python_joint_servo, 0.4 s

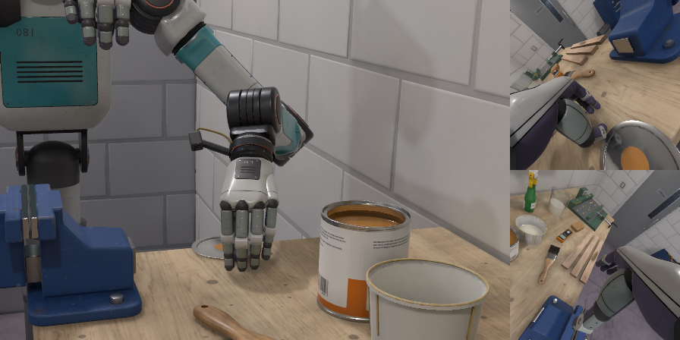R joints 96 8 -65 74 53 -98 56, 622 46 323, 0 0 -100, 100 0 0, 93, tips 15 -10 122, 21 103 119, 4 105 123, -13 105 119, -28 101 98. L joints 25 41 -22 109 41 -67 10, 545 217 17, 11 -4 -99, -93 35 -12, 29, tips 15 -26 122, 21 -70 123, 4 -70 123, -12 -70 120, -27 -72 107. Torso joints 443. Camera 1456 -48 379, -92 29 -24, 30 95 2
right.servo_j([1.682, 0.141, -1.126, 1.294, 0.925, -1.705, 0.975])
right.gripper.move(0.093)
right.move_thumb(0.015, -0.010, 0.122)
right.move_index(0.021, 0.103, 0.119)
right.move_middle(0.004, 0.105, 0.123)
right.move_ring(-0.013, 0.105, 0.119)
right.move_little(-0.028, 0.101, 0.098)
left.servo_j([0.428, 0.717, -0.384, 1.911, 0.714, -1.173, 0.182])
left.gripper.move(0.029)
left.move_thumb(0.015, -0.026, 0.122)
left.move_index(0.021, -0.070, 0.123)
left.move_middle(0.004, -0.070, 0.123)
left.move_ring(-0.012, -0.070, 0.120)
left.move_little(-0.027, -0.072, 0.107)
torso.move(0.443)

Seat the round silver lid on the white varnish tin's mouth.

right.servo_j([1.682, 0.142, -1.126, 1.295, 0.925, -1.705, 0.976])
left.servo_j([0.402, 0.723, -0.357, 1.930, 0.705, -1.111, 0.179])
left.gripper.move(0.036)
left.move_thumb(0.016, -0.019, 0.124)
left.move_ring(-0.012, -0.071, 0.120)
